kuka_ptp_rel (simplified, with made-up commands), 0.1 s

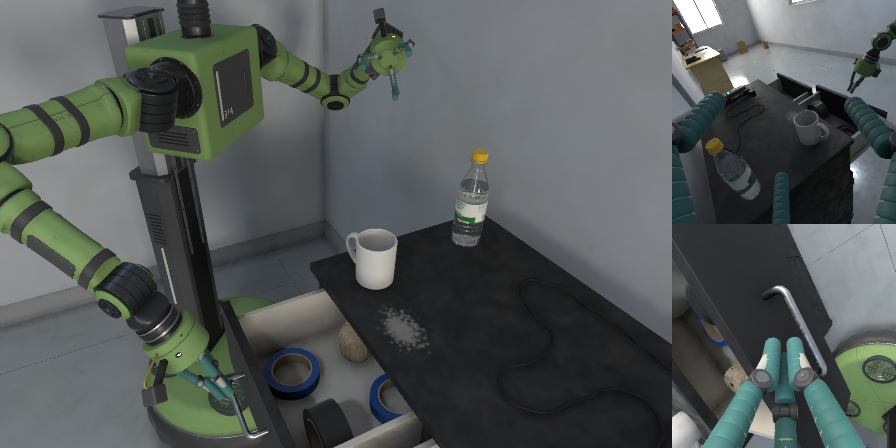R joints 72 108 -109 109 -85 24 38, 338 -504 151, 49 11 -87, -60 -68 -42, 8. L joints 35 45 -9 120 -69 60 -17, 450 93 507, 25 -96 -11, -94 -26 21, 102. Torso joints 673. Camera 668 -919 793, -27 80 -55, 95 32 0

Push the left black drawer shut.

R: PTP_REL {A1 -0.46, A2 -1.17, A3 0.74, A4 0.65, A5 -3.67, A6 0.11, A7 4.56}
R: GRIP(9.0)
